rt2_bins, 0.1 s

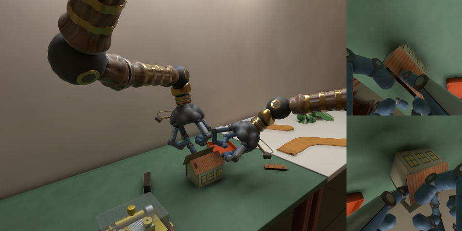R 597 102 76, 14 73 -67, 14 65 74, 15, tips 0 0 179, 35 0 132, 0 34 132, -34 0 132. L 591 201 115, -23 -13 -96, 83 49 -26, 16, tips 0 0 179, 34 0 132, 0 -35 133, -34 0 132. Base. Camera -136 342 496, 95 -9 -31, -11 -99 -5

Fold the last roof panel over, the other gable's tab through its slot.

0 128 129 128 128 128 128 235 128 128 128 128 128 128 128 128 128 128 128 128 127 128 127 128 128 131 236 128 128 128 128 128 128 128 128 128 128 128 128 128 128 128
